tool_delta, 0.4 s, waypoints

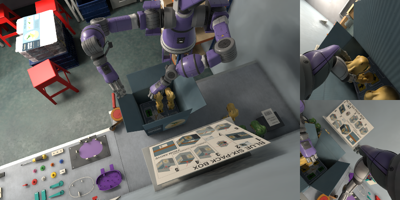R -234 782 372, 0 99 -17, 57 -14 -81, 96, tips 15 -36 106, 21 130 107, 4 130 109, -13 131 104. L -32 1037 410, 6 98 -21, 95 1 31, 45, tips 15 -15 124, 21 -73 125, 5 -78 125, -13 -71 122. Base. Camera 2097, -7 94 34, 100 8 0

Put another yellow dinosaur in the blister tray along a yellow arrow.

Rt500500500i500501500m500500500r500500499 L508500537500500500485t501480497i499510498m500508498r500501499 B500500500
